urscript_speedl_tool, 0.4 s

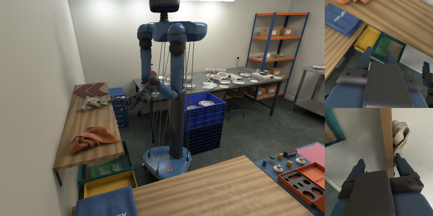R -405 584 1239, -92 18 -35, -17 -98 -7, 89. L -191 499 1029, -59 64 -49, -64 0 77, 44. Base. Camera 1676, -1 44 90, 100 2 0

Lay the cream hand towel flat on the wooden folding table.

speedl(in_tool([-0.001, -0.005, -0.029, 0.00, 0.00, 0.00]), a=5) # right
rq_move(16) # right
speedl(in_tool([0.000, 0.000, 0.000, 0.00, 0.00, 0.00]), a=5) # left
rq_move(136) # left
set_base([0.000, 0.000, 0.000])
